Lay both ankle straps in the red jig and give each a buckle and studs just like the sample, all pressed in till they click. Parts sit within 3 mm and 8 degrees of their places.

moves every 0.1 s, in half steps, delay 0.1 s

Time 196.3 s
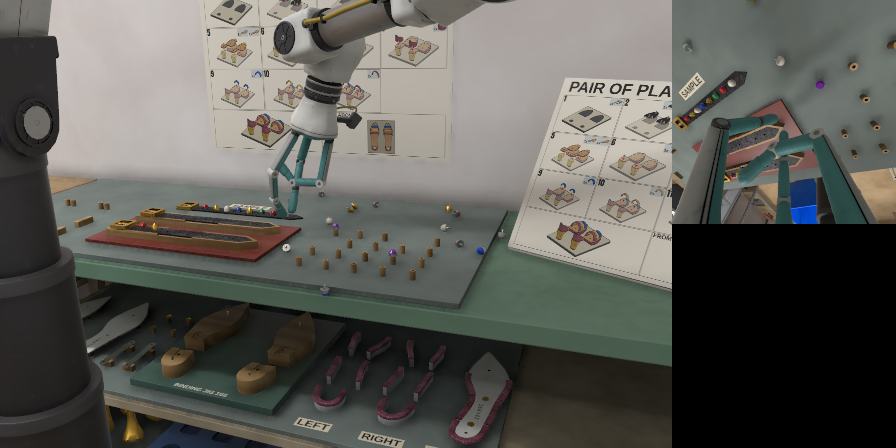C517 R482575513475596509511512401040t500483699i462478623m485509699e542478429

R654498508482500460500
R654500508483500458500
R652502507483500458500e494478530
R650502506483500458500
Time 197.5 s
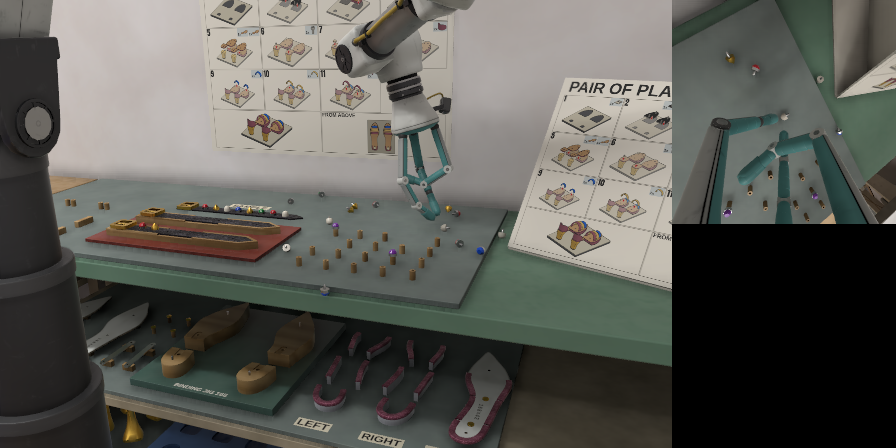C517 R542578515526596488510485402040t500483699i462478623m484509699e539472441

hold
hold
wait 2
R494506499490500475500
R491514500478500449500
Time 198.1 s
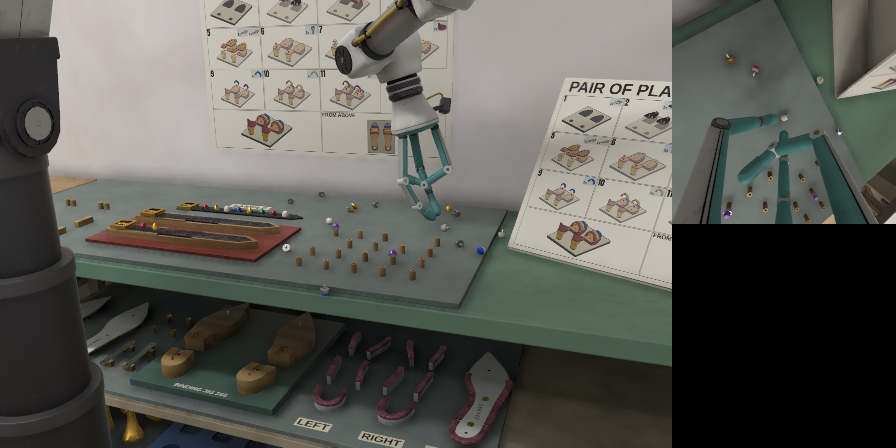C517 R542578515527596488510485402040t500483699i462478623m484509699e539472441

R488522503470500430500
R490520506468500424500
R496518503477500442500
R504516497
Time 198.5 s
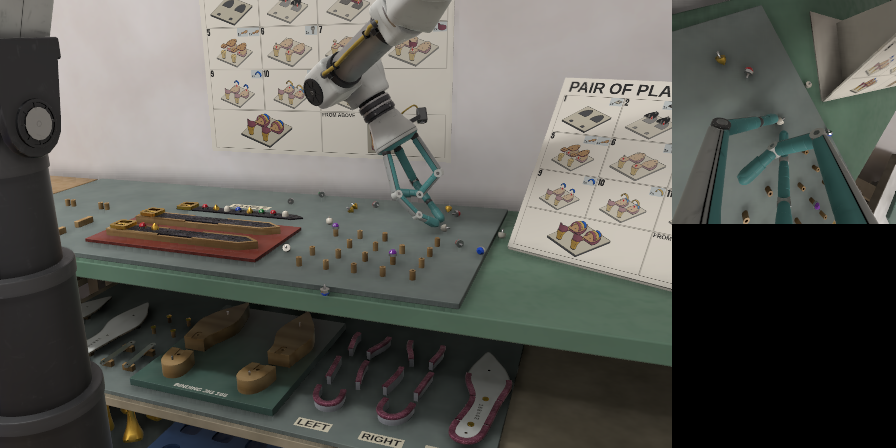C517 R543580515553581476503470405040t500483699i462478623m484509699e527478454

R508514493
R508512493
hold
R501502498
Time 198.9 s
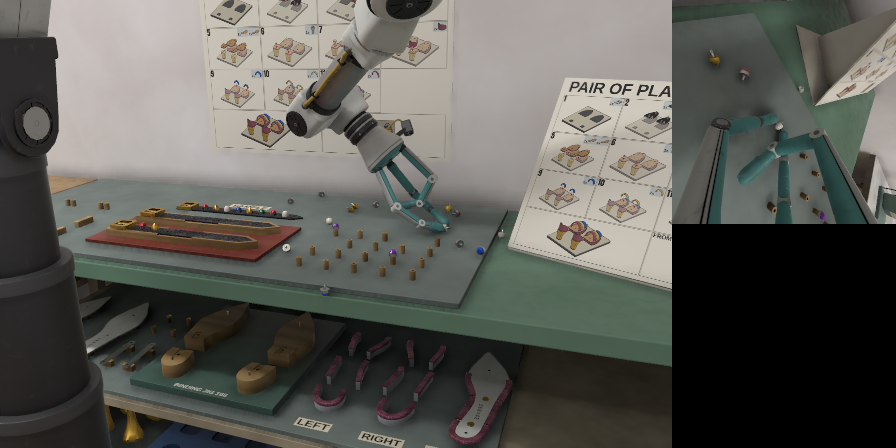C517 R545582514565571472498465406040t500483699i462478623m484509699e520483459

Rt500499500
Rt500498500
Rt500497501
Rt500496501m500500501
Rt500502501m502499501
hold
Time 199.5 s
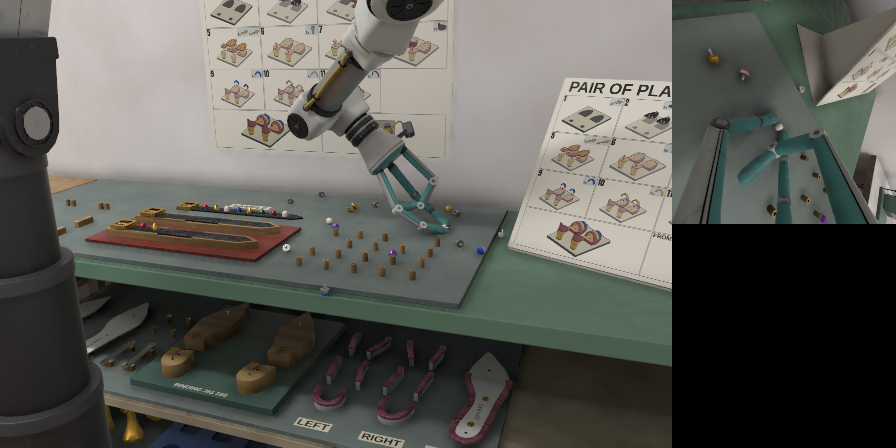C517 R545583514565571472498465406039t500483699i462478623m485509699e520483459

hold
Rt500502501m503498500
Rt500502501m503498500
Rt500503500m503498499
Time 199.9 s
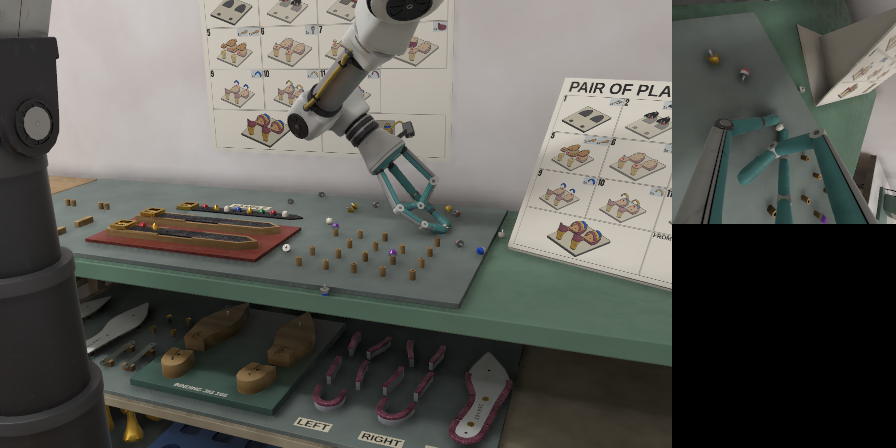C517 R545583514565571472498465406035t500486700i462478623m488507700e520483459

Rt500505499m503498500
Rt500505498m504497499
Rt500505498
Rm504496498
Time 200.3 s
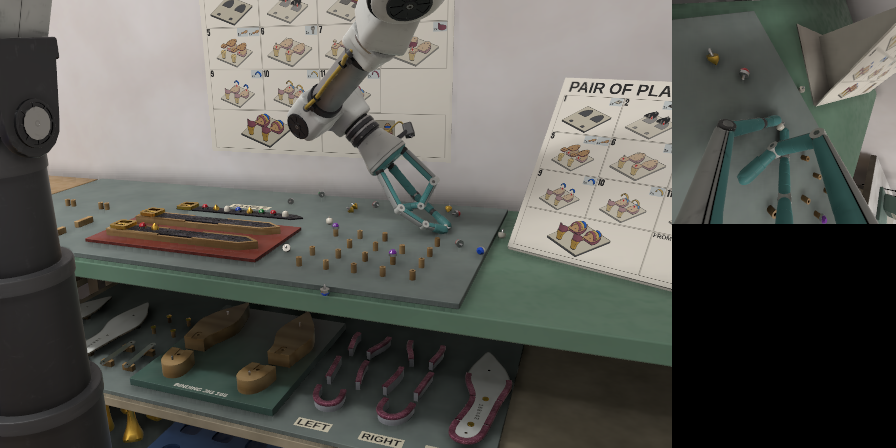C517 R545583514565571472498465406033t500489700i462478623m489508700e520483459

Rm503494499
Rm503494498
Rt500503499
hold
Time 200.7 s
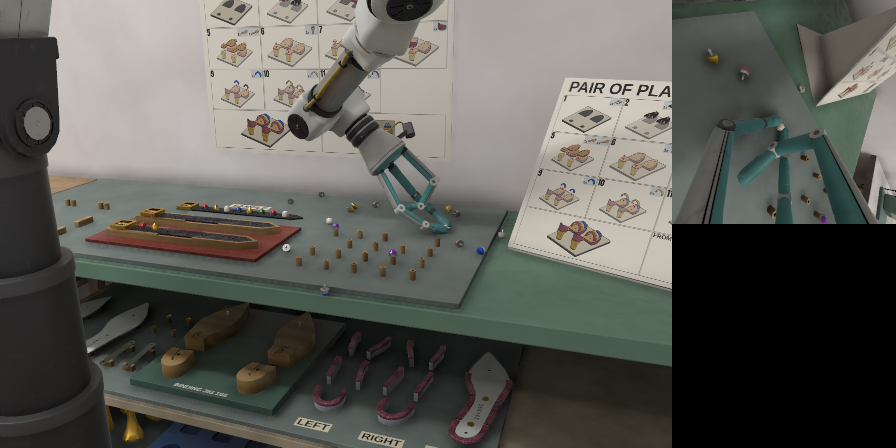C517 R545583514565571472498465406032t500489700i462478623m489507700e520483459

R498494499
R496488498
R496480498
R490470497
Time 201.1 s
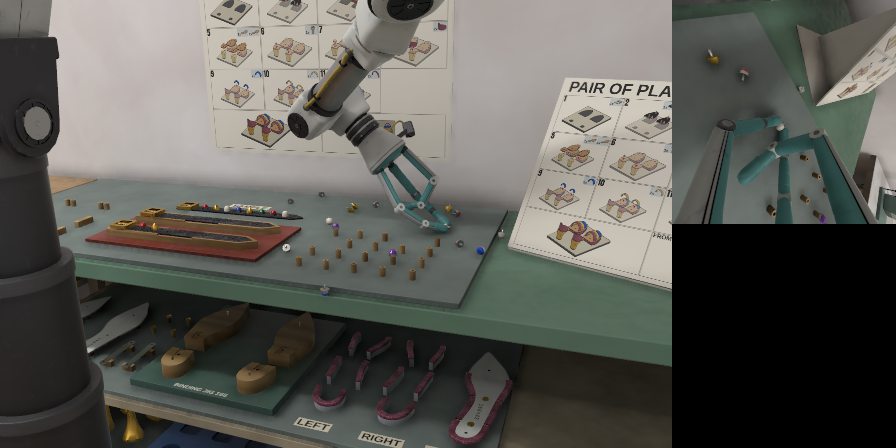C517 R545582514565571472498465406033t500489700i462478623m489507700e520483459

R477462498501500503500e514478498
R444456495506500519500e535464483
R415452492514500536500
R390452489520500550500
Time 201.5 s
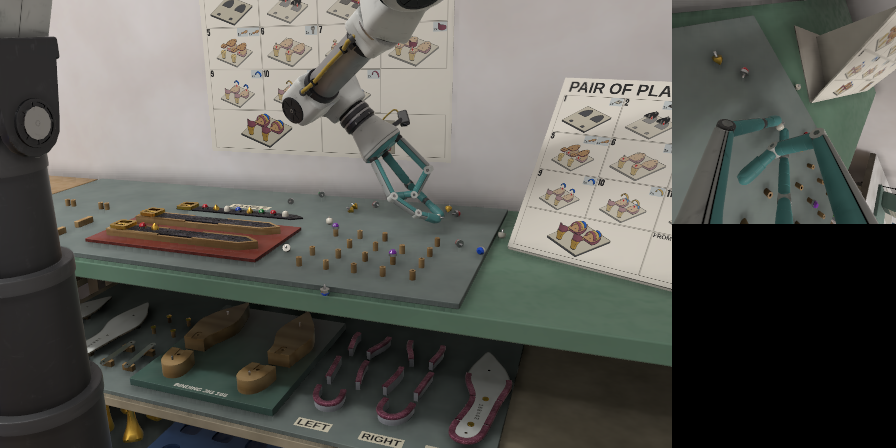C517 R540577514561574473500466406033t500489700i462478623m489507700e523480458

R375458488525500559500
R366466488526500561500
R363474489526500561500
R361482488524500561500
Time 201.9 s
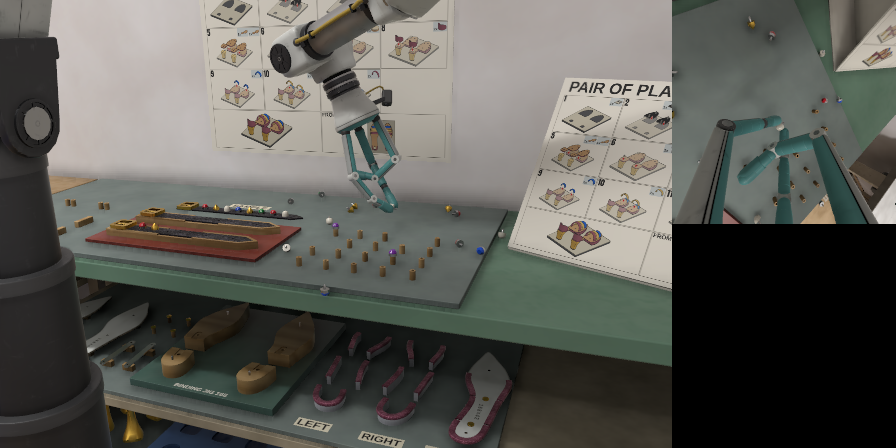C517 R519572513535592485509480402033t500489700i462478623m489507700e533474449

R361486488524500561500
R361490488524498561500
R362494486527498560500e527516435
R362496486527498560500
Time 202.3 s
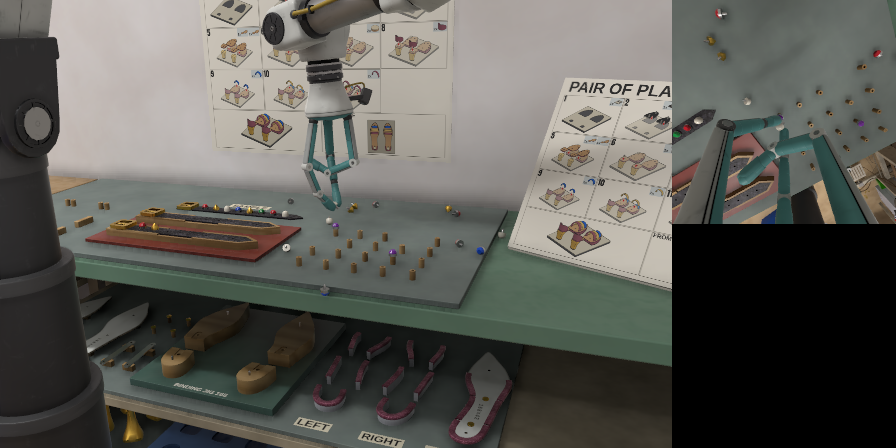C517 R495571512503600497513497401033t500489700i462478623m489507700e539475439

R362500486527500560500
R359504487525500559500
R359506487525500559500
R359510487525498559500
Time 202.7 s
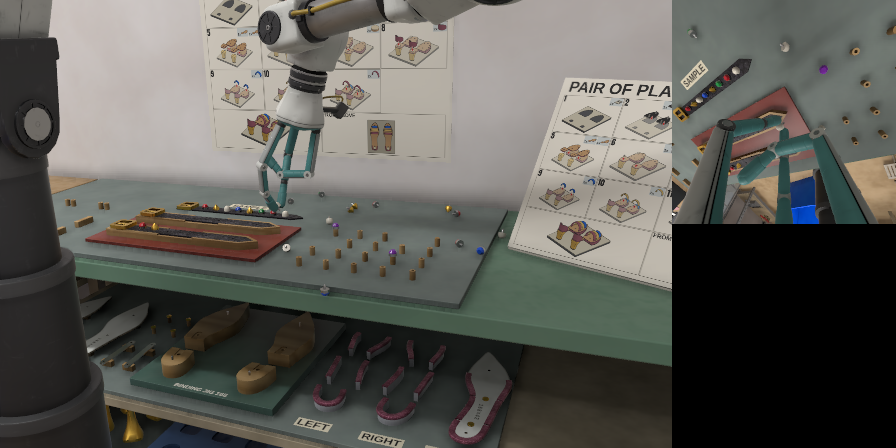C517 R471571510471595511512515402033t500489700i462478623m489507700e542480429

R359512487527498560500
R359518487528500558500
R363522489527500555500
R371526491522500546500
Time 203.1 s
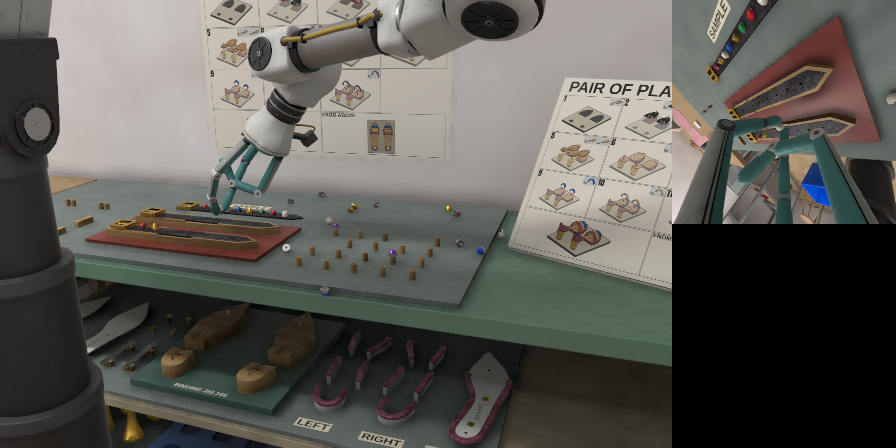C517 R447573509443579523505531405033t500489700i462478623m489507700e540488422

R388530492517500537500
R414530494511500523500
R444528495
R469520496
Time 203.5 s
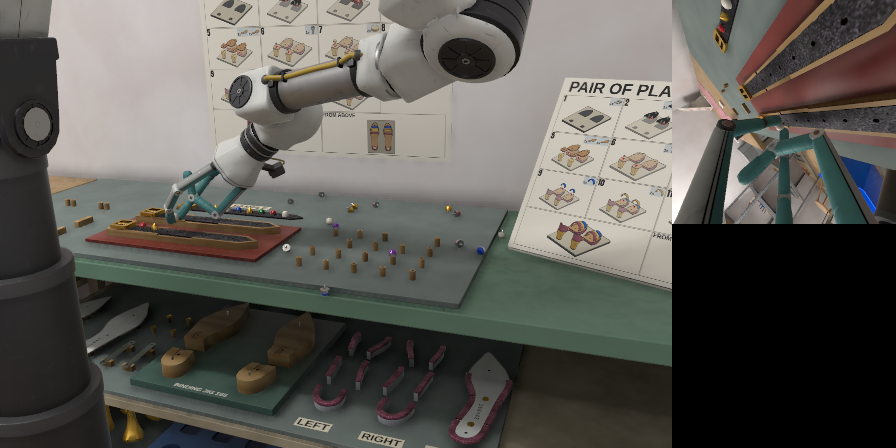C517 R429577508428564529498539408033t500489700i462478623m489507700e535499419

hold
hold
hold
hold
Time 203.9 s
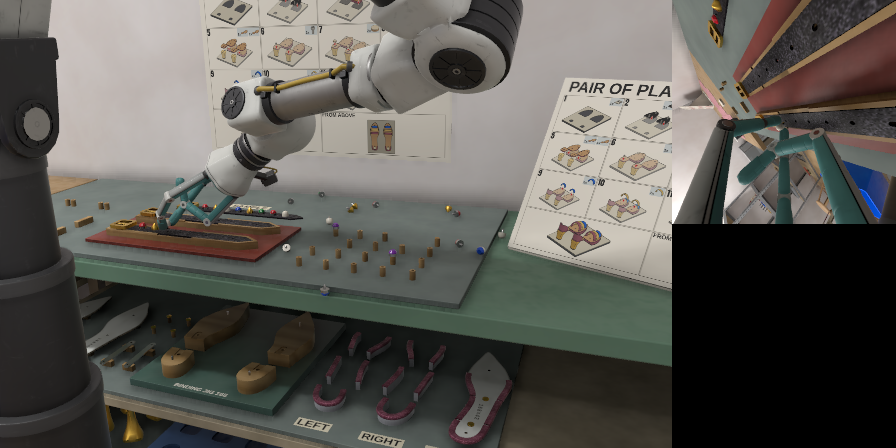C517 R427579508428563529498540408033t500489700i462478623m489507700e533501420

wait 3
R498500499
R498502499499502502500
R498504499
R496504498
R496504498
R496504498
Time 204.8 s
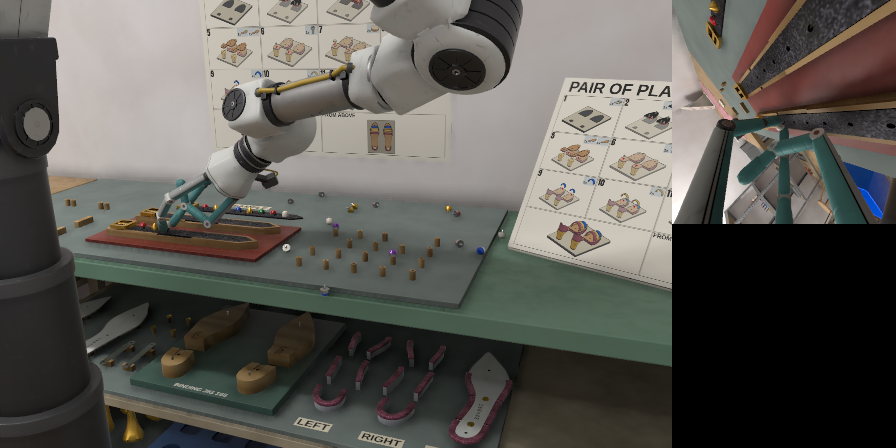C517 R427579508428562529497540408033t500489700i462478623m489507700e532502420

R498504499
hold
hold
hold
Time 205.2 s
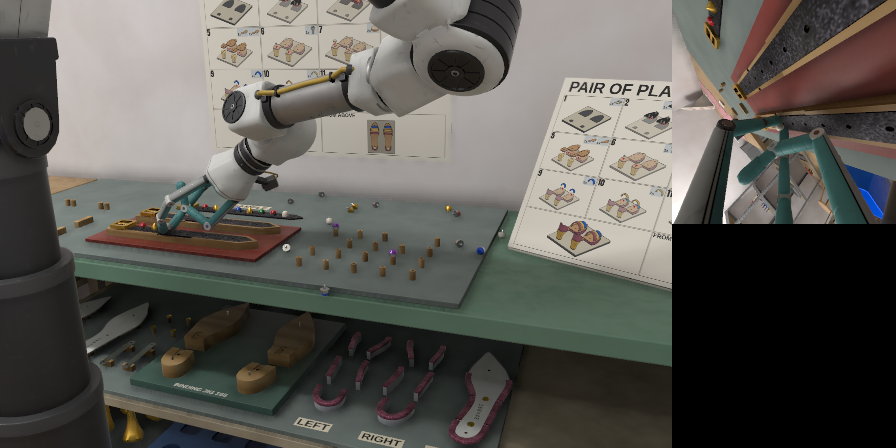C517 R427580508427562529497540408033t500489700i462478623m488507700e532502420

hold
hold
hold
R496498498t500498499m497502500
hold
